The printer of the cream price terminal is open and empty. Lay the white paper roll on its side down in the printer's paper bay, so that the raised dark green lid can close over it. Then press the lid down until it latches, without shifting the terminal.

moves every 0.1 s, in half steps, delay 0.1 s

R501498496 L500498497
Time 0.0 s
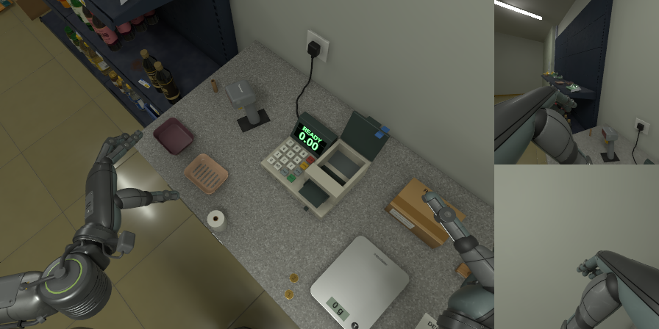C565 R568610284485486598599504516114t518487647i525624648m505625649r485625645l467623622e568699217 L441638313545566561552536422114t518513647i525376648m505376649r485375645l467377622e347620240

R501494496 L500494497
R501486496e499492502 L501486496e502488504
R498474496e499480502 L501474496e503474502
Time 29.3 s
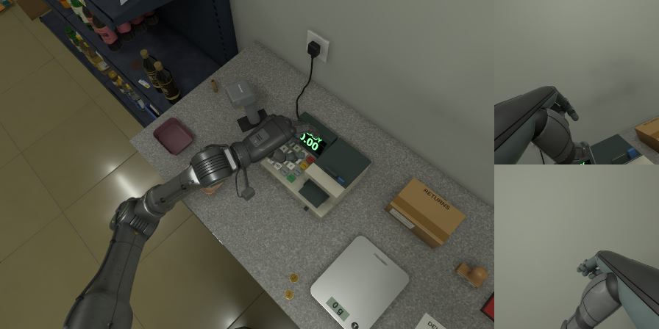C565 R568560284485486598599504516114t518487647i525624648m505625649r485625645l467623622e568648217 L519681343569570518446567449028t518476648i518413649m508448589r488452579l475453571e400712306

hold
hold
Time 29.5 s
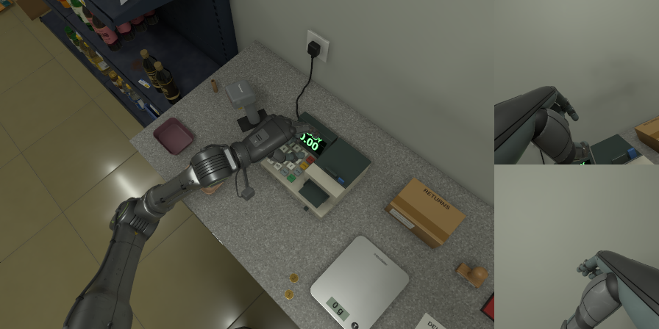C565 R568560284485486598599504516114t518487647i525624648m505625649r485625645l467623622e568648217 L519681343569570518446567449028t518476648i518413649m508448589r488452579l475453571e400712306

hold
hold
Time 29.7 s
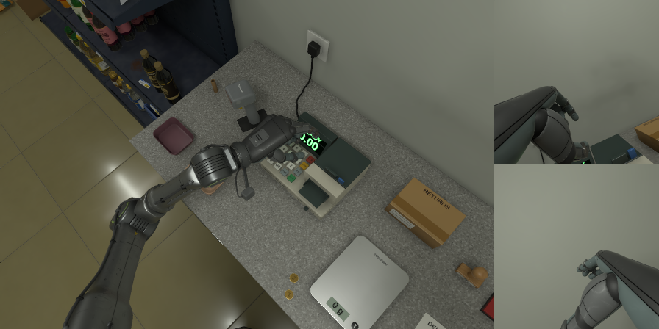C565 R568560284485486598599504516114t518487647i525624648m505625649r485625645l467623622e568648217 L519681343569570518446567449028t518476648i518413649m508448589r488452579l475453571e400712306

done
